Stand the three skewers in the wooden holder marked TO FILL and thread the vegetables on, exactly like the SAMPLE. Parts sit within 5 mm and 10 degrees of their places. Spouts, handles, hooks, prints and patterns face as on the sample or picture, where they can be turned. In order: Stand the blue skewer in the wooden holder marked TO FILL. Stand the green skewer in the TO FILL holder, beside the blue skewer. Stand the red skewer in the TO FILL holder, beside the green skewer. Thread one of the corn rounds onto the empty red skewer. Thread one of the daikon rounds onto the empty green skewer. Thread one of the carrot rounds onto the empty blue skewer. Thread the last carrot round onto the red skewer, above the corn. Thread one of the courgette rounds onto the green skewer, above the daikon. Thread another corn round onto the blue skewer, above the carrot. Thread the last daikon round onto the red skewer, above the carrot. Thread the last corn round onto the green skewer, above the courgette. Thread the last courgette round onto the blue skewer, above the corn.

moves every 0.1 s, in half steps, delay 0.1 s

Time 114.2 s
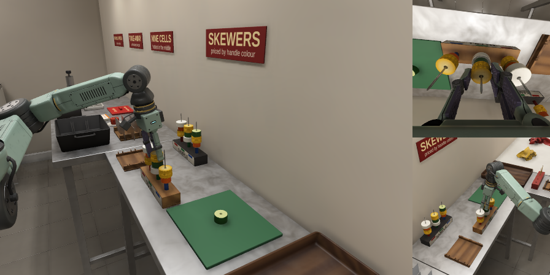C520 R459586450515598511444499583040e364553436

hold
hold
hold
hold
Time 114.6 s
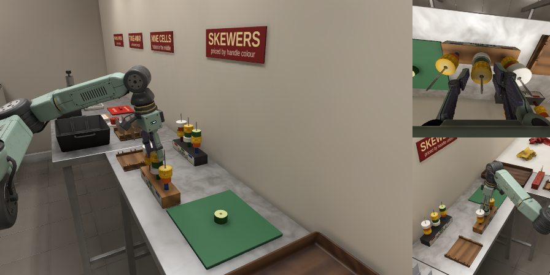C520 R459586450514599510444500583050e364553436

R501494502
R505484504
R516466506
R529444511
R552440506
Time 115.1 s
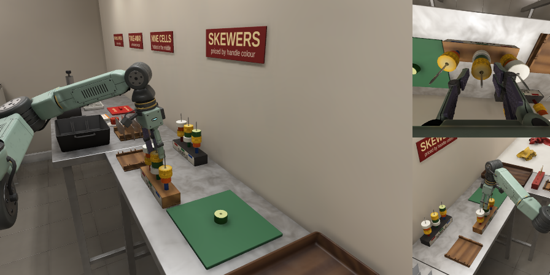C520 R460583451514599510444500583050e366551436

R577450492
R588476470
R589500450
R580520436
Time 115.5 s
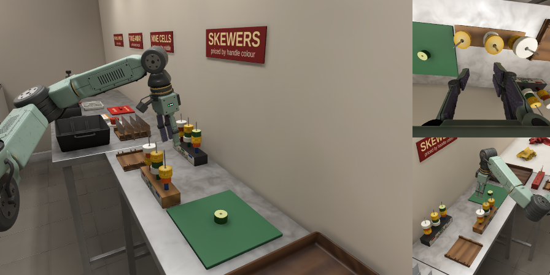C520 R474573449514599509444500583050e381544438

R574532428
R567538424501500497500
R563542419
R558546422
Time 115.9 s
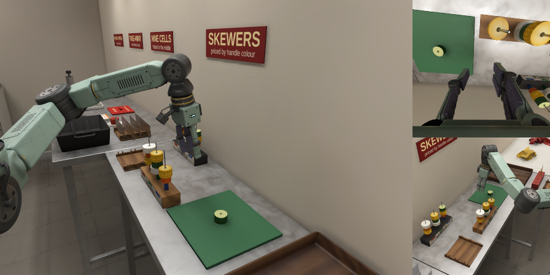C520 R490579434514599510444500583050e395543439

R554550420
R552554419
R549556419
R542556430
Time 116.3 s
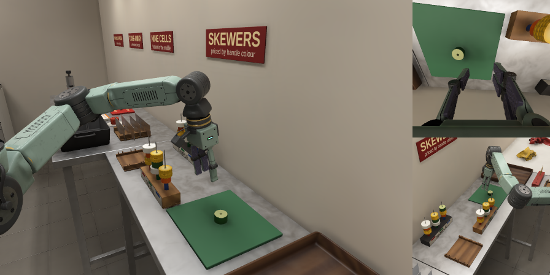C520 R502589418514598510444500583050e408545438

R535558440
R521548459
R512534478
R504520492
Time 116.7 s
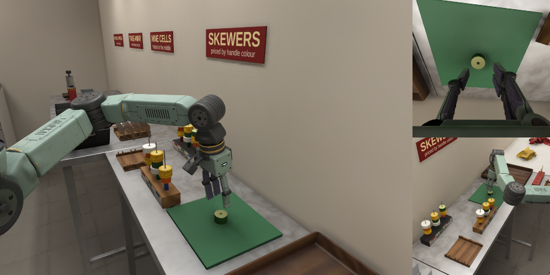C520 R509600405514598510444500583050e418548437

R501510497
hold
hold
hold
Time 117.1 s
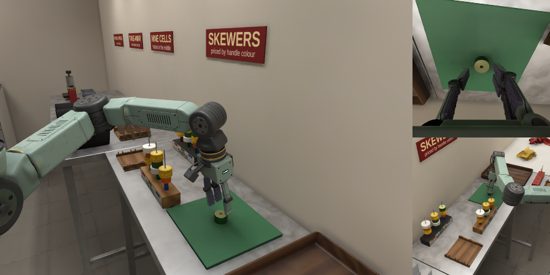C520 R509603404515598510444500583050e419550437

R501506502
R501512502
R500522500
R498530501
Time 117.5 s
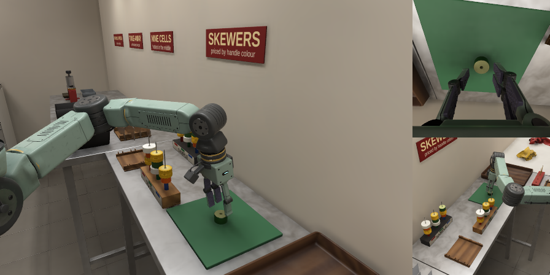C520 R509605404515598510444500583050e419550437

R498532501
R500528500
R502518499
R500512500
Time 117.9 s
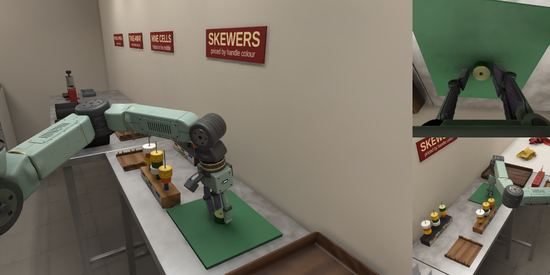C520 R509611404515598510444500583050e419553438

hold
hold
hold
R500500500500500500482
hold
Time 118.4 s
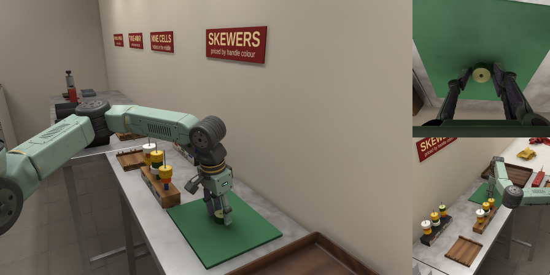C520 R509612404515598510444500583050e419554438

hold
hold
hold
hold
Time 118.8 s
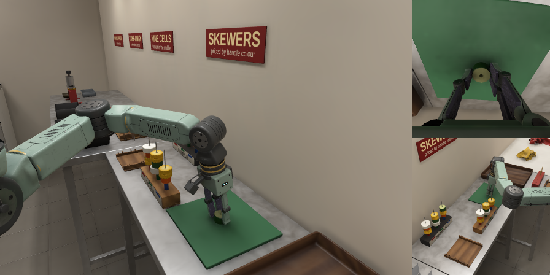C520 R509612404515598510444500583036e419554438

hold
hold
R500494500
R500486500
R496468505
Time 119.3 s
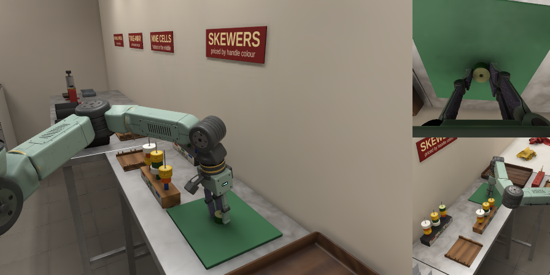C520 R509611404515598510444500583034e419554438

R492450510
R483430518
R471418529
R461414538
